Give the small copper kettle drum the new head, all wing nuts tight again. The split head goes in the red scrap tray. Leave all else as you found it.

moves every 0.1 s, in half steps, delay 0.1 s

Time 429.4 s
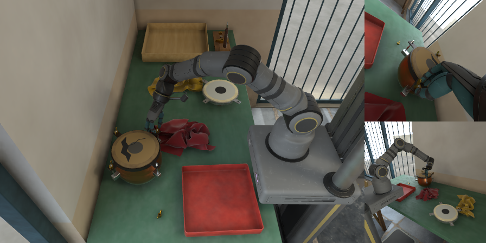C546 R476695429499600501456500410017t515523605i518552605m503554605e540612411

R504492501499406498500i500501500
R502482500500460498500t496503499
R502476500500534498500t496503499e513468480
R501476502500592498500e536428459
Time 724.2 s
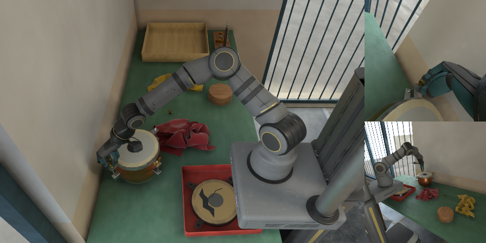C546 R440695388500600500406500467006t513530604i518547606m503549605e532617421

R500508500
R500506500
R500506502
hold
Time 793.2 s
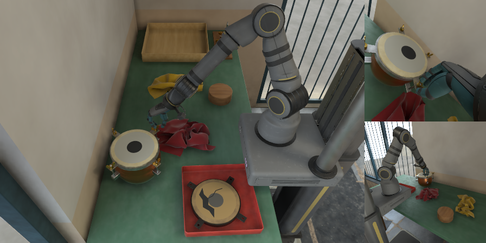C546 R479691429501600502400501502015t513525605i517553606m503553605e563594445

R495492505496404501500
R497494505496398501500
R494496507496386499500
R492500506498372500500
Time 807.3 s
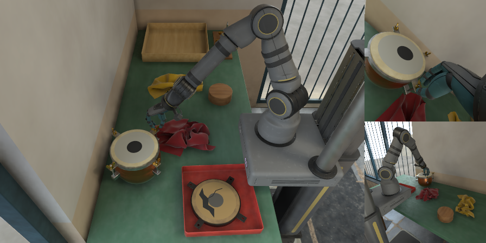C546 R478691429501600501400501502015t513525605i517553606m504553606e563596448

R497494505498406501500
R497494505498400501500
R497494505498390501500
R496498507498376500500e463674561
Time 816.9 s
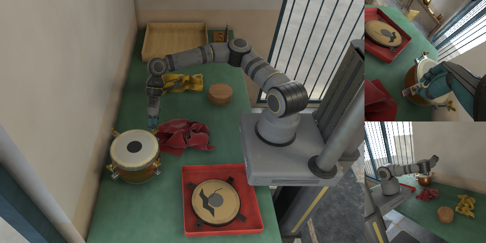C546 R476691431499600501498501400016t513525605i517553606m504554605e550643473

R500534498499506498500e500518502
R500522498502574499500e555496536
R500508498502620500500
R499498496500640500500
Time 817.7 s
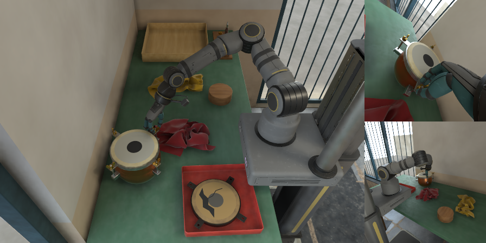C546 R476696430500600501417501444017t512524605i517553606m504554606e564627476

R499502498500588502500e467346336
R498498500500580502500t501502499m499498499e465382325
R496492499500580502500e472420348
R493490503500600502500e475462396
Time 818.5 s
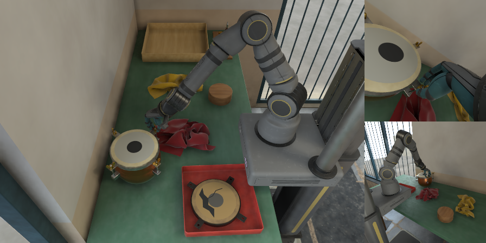C546 R474696431500600499429500570017t513524604i517553606m503554605e550598436

R499498504502646499500m501498500e420562475
R499498504502646499500t501503500
R501500504500638498500
R501500502500596498500
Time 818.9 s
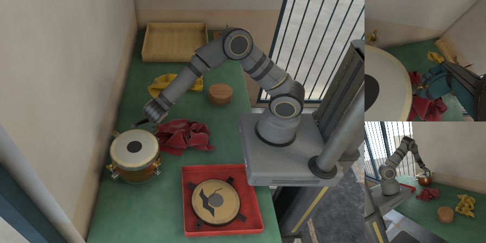C546 R474696431500600500508500600016t512524605i517553606m504553605e537609431

R502500500t502503500
R502500500502514500500
hold
R500500500t501502499
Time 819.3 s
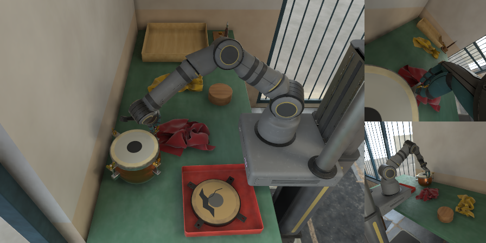C546 R474696431500600500529500596015t513525605i517553606m504553605e534613430

Rm499499499
hold
R500498500t500503499
R500488500m500498500
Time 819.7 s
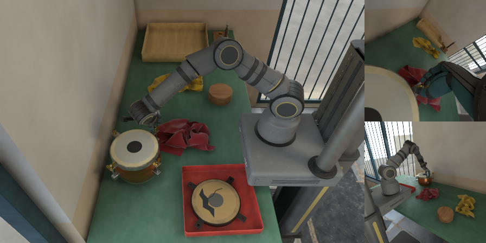C546 R474696431500600500529500596015t513526604i517553606m503553605e534613430

R500476500499492498500
R500470500498452500500e532462512
R500472498500406500500e559438520
R505482497500370500500t500499500e578424525
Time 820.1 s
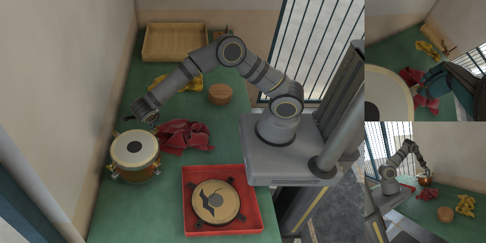C546 R474692431500600500505500600012t513528604i517553606m503552605e539607432

R509492496500358500500t500498501m500501500e590426521
R512498495500356500500e592434520
R514500495500358500500e586448518
R514498495500366500500
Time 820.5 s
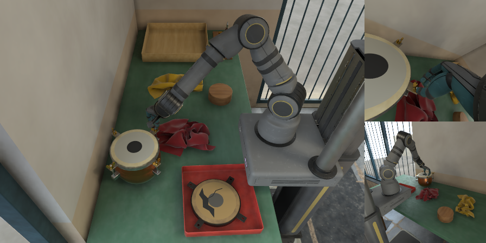C546 R475691430500600500434500575014t513526605i517553606m503553605e550598434

R511500496498374500500
R508502500496384499500e539504563
R504502501498396500500e529536614
R499500504498406501500
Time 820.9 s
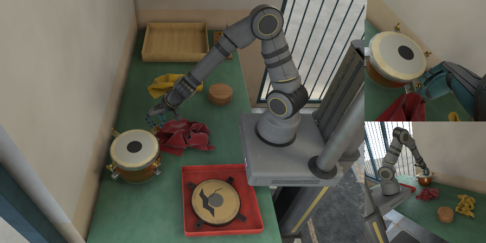C546 R478692429502600501400502509014t513526605i517553606m503553605e561593439

R497496503498408501500
R497492505496404501500
R497492505496398501500
R496496507496386501500
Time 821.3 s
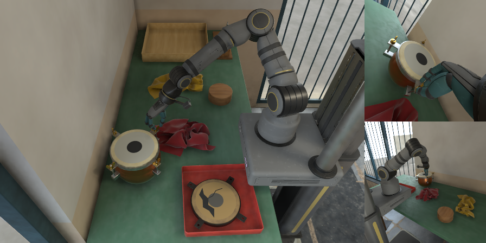C546 R477691430501600501416501446014t513526605i517553606m503553605e566619474

R495500505498372500500
R495502505498360500500e412620491
R493502504498356500500
R495514503498390500500
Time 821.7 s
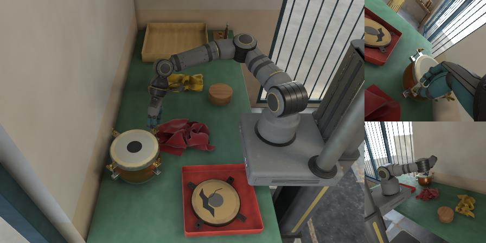C546 R477691431500600500481500402014t513526605i517553606m503553605e554642476

R496530499500440500500
R500532498502510499500e505518505
R499520498502570499500e552492533
R499504498500610498500e582462544
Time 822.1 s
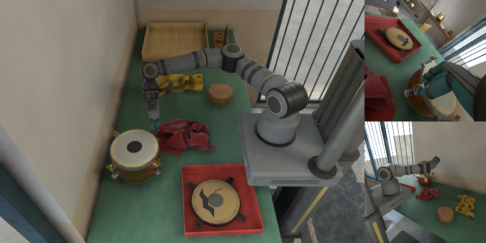C546 R476696431500600500492500400014t513526605i517553606m503553605e551645474

R499500498500628500500
R499498496500628500500e570392508
R497500495500624502500
R497500495500614502500
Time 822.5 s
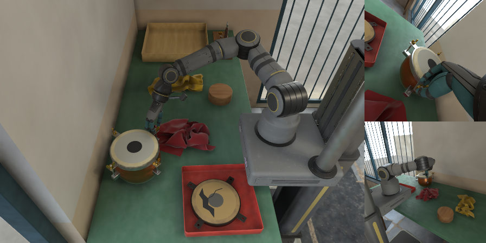C546 R476696430501600501431501427016t512525605i517553606m503554605e562635478

R499502498500598502500m500499500e489332389
R499502498500586500500
R498500500498580500500t502501499m500498499e464374323
R496494501500580502500t502502499e468406330
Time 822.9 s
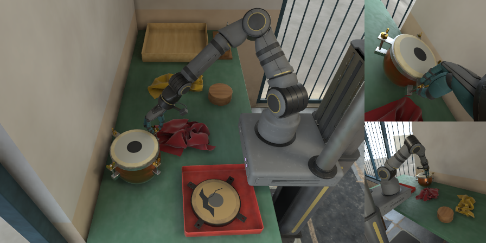C546 R476697430502600500401502484016t512525605i517553606m503554606e559601454

R493488503501582504500
R493488503501582504500
R493492504501578502500
R495494503502556500500
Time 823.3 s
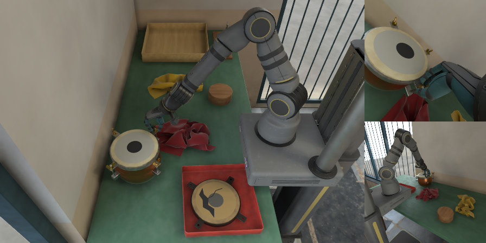C546 R475696430500600499405500533016t513525604i517553606m503554605e556595438

R498496501502530500500m501497500
hold
Rt502503500
R500500500m500498499
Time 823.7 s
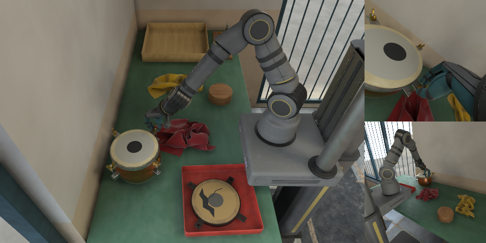C546 R475696430500600500411500545016t512525605i517553606m504553606e555595436

Rt502504500
hold
R500500500500502500500m499498498
R500500502500518500500t502504499
R500500502500538500500
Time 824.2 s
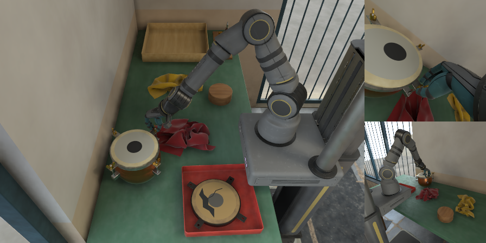C546 R475696430500600500412500547015t513526605i517553606m503553605e554595436

R498500501500536500500m500497499
R500498502500522500500
R500498502
hold
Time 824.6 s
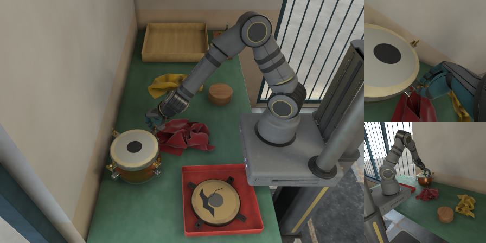C546 R475696430500600500420500561015t513526605i517553606m504553605e552596435

Rt501503499
R500500502500504500500
R497500503500532500500m500496499
R497500503500562500500
R497498503500560500500
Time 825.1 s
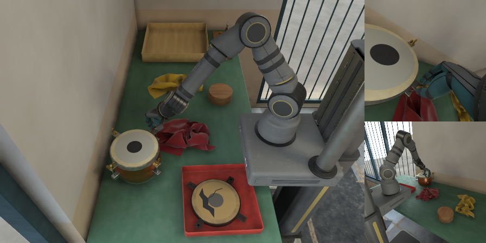C546 R474696430500600500431500572015t513525604i517553606m504553605e550598434

R500498502500536500500
Rt502505499
hold
hold
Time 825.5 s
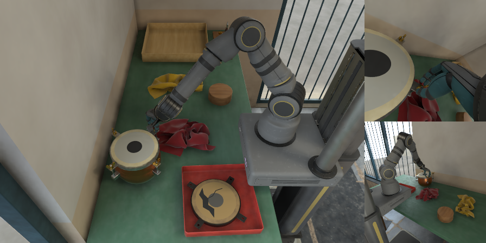C546 R474696430500600500443500582015t512525604i517553606m504553605e548599433

R500500502500520498500
R501500502500538498500
R501500502500538500500
Rm499497499
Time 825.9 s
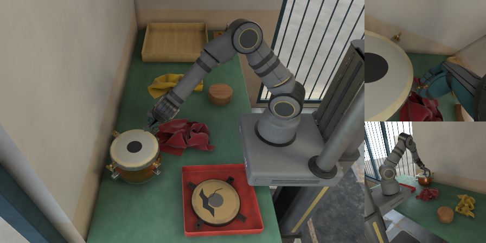C546 R474696431500600500457500590015t512525604i517553606m504553605e545601432

hold
Rt502505499
hold
R501498502500506498500m500496498e496506507
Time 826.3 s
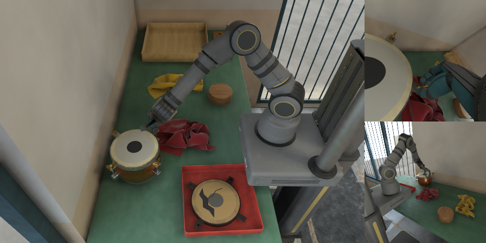C546 R474696431500600500460500591015t512526604i517553606m503553606e545601432

R499498504500536498500
R501498504500564500500t502505499
R501500504500558500500
R501500502500532500500t503506499
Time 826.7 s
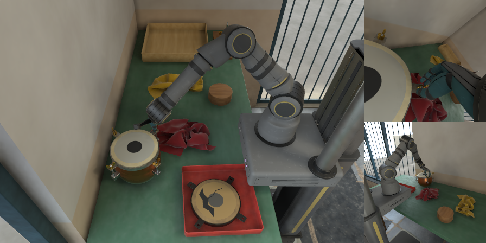C546 R474696431500600500486500599015t512525605i517553606m503553605e540605431

hold
hold
Rt504507499
R501498502500504500500
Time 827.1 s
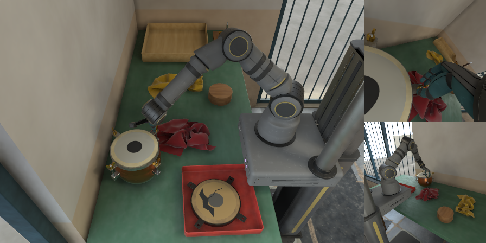C546 R474696431500600500490500599016t512525605i517553606m503553605e540606431

R501498502500522500500m500495498
R501498502500538500500
R501498502500536500500t505507498
hold
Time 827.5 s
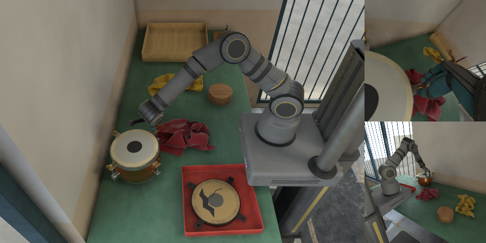C546 R474696431500600500507500600016t511525605i517553606m503554605e537608430

Rt506508498
Rm500494498
hold
R501500502500504500500
R501500502500522500500t506509498
R501500502500540500500t507509498
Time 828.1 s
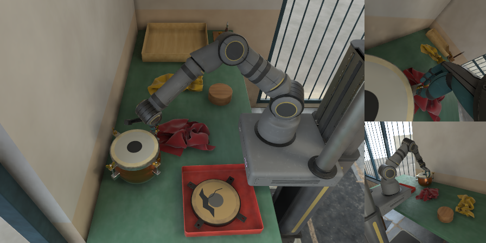C546 R474696431500600500510500600016t511525605i517553606m504553606e537609430

R501500502500538500500m500494498
hold
Rm500493497
hold
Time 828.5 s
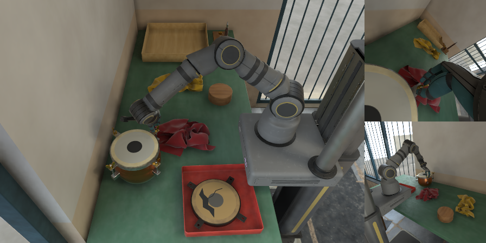C546 R474696431500600500528500596016t511525605i517553606m504554606e535612429

Rt508510498m499493497
Rt508510497
hold
Rt508510497
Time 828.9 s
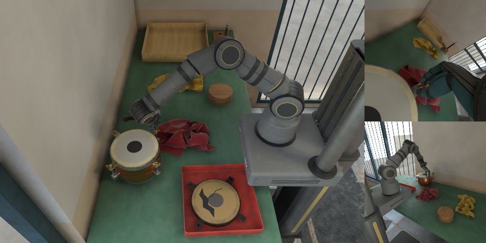C546 R474696431500600500528500596016t512525605i517553606m504554606e535612429

Rm499492497
R501498502500512500500e493512504
R501498502500534500500t509511497
R501498502500542500500
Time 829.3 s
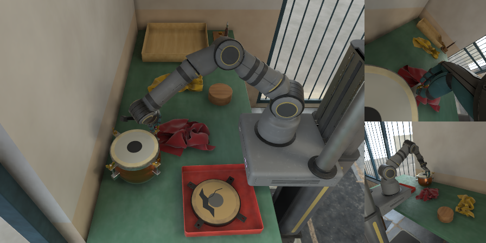C546 R474696432500600500534500594016t512525605i517553606m503553606e534613430

hold
Rm500492496
R500498502500504500500
Rm501492496
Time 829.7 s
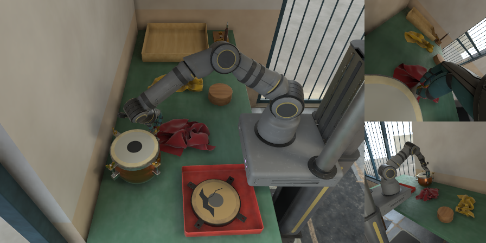C546 R474696432500600500545500589016t512525605i517553606m503554605e532615429

hold
Rt510512497m501491496
R500498502500514500500m500491496
R499498504500534500500
R501498504500542500500
Rt510512496
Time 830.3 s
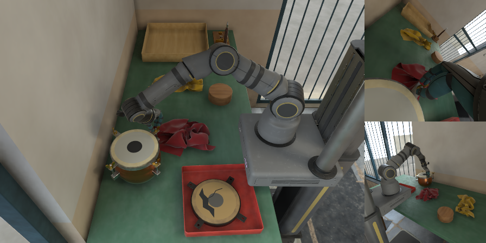C546 R474696432500600500557500582016t511525605i517553606m504554606e531618429

R501498502500514500500t511513496
Rm499490496
R500498502t512513496m499489496
Rm499489495
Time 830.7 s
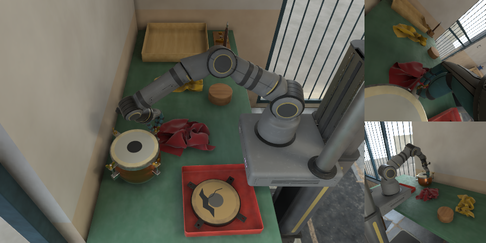C546 R474696432500600500562500579016t511525605i517553606m504554606e530619429

hold
Rt513514496
R501498502500508500500t513514495
R501498502500520500500m500489495
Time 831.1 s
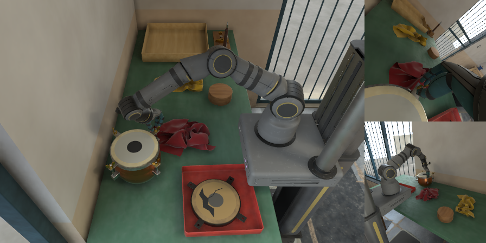C546 R474696432500600500562500579016t511525605i517553606m503554606e530619429

R501498502500524500500
R500498502500518500500t514515495m500488495
hold
Rm500488494
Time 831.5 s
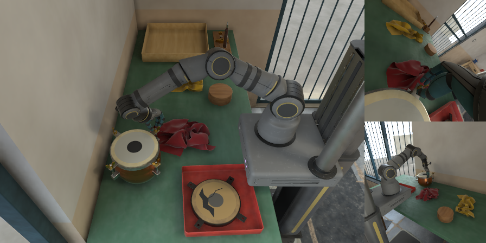C546 R474696432500600500569500572016t511525604i517553606m503554606e529621428

hold
Rt515516495
R500498502500510500500m500487494
R501498502498522500500
R501498502498526500500t515516494
hold
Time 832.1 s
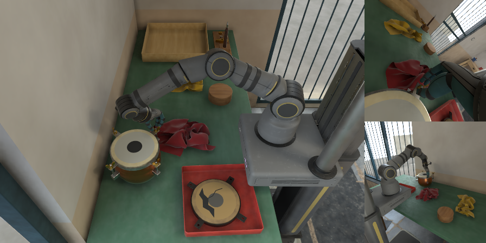C546 R475696432500600500572500569016t511525605i517553606m503554606e529621428

R500498502500510500500t516516494
Rm500486493
Rt516517494
hold
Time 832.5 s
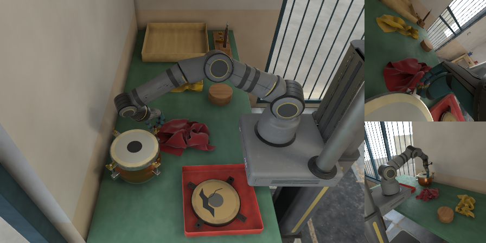C546 R475696432500600500577500564016t511525605i517553606m503554606e528623428

hold
R500498500500480500500t517517494m501485493
R500496500500460500500t517517493e513474505
R500488502500462500500
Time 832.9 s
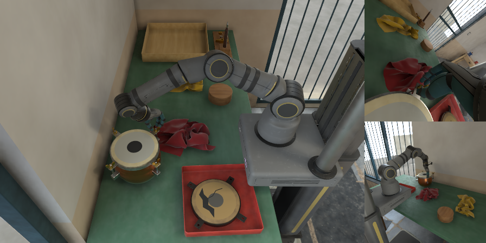C546 R475696432500600500575500566016t512525605i517553606m503554606e528622428

R497478503500474502500m500485492
R498470501500452502500
R500468500500412500500t511516494
R513474499500382500500t509517494e567412512
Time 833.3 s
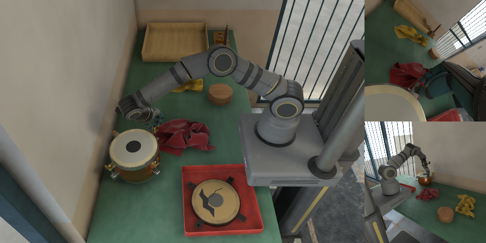C546 R474693431500600500550500586014t519525604i517553606m502550604e533613429

R521482497500370500500m501490495e582408517
R529492492500368500500t499509497m501493497e592414518
R529498490500366500500t490492504m500508505e596424512
R525500491500368500500t488487505m500512506
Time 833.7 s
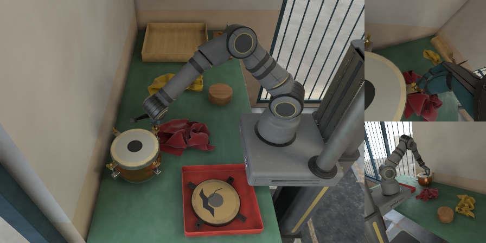C546 R477691431500600500474500597000t525540600i517553606m503540599e549598432

R520500494500368500500t490487504m500511505
R513500497500368500500
R509500498498370500500t497496501
R504500499499386498500e535496543
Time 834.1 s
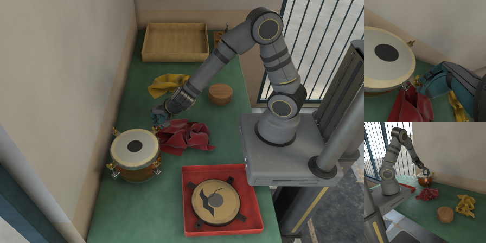C546 R481691430500600501412500547013t514527604i517553606m503552605e562590433

R498502501498404500500m500501500
R493502503498416500500
R486500505498418501500
R482492506498414501500e524630686
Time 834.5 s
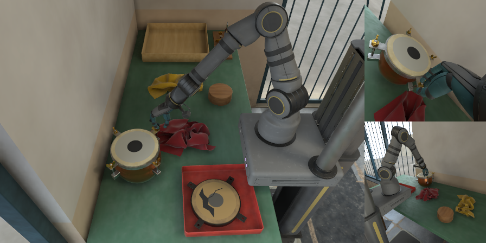C546 R481692429501600502401502488015t513526605i517553606m503553605e566597453

R480490508495408503500e512652657
R478494507496396501500
R478500507498384500500
R485516505498406500500
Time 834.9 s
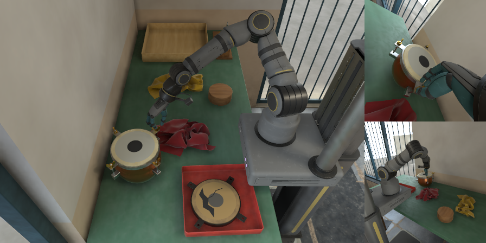C546 R478690430500600501424500435015t513526605i517553606m503553605e565625476

R491534502
R496534499500508500500
R499520498500556500500
R499504498500580500500e523404473
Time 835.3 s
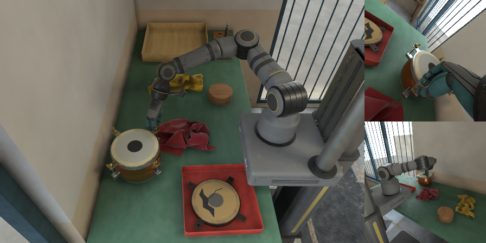C546 R476695431500600500442500418015t512525605i517553606m503553605e562631477

R499500498500584500500t501501499
R499500498500560502500
R500500500500532502500t504503499m500497500
Rt506504499
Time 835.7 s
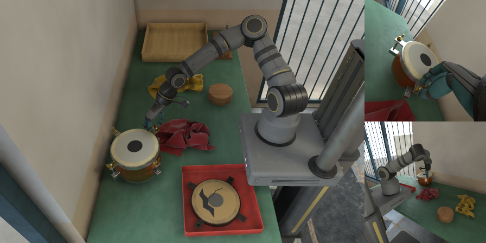C546 R475696430500600500413500451019t509523605i517553606m503556606e564614469

Rt505505499m501496499
Rt505505499m501495498
Rt505503499i500502499m501497498
R501500496500474498500t505500499i500505499m500500498
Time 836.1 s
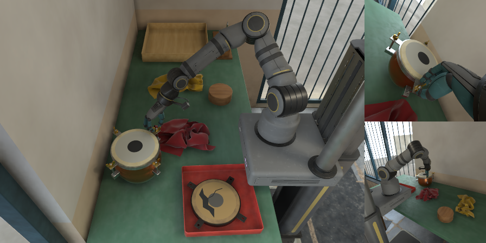C546 R476696431500600500412499453018t511523604i517553606m504555606e564614469

R501500496500440498500t505500500m500501499
R500498498500420500500t505500500m500502499
R501496502500422502500m500502500
R501488502500444500500t501500500
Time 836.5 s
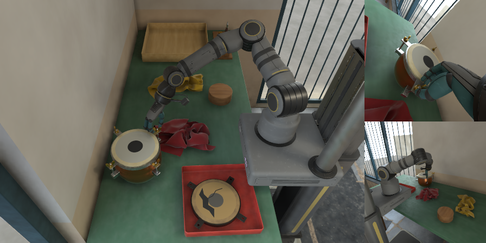C546 R476695430500600500433500426022t516522604i517558605m504556604e562630477

R502480500500466500500t497499500m500501501
R500470500500480500500e492512500
R500464498500482500500t497499500
R500464484500474500500t498499500
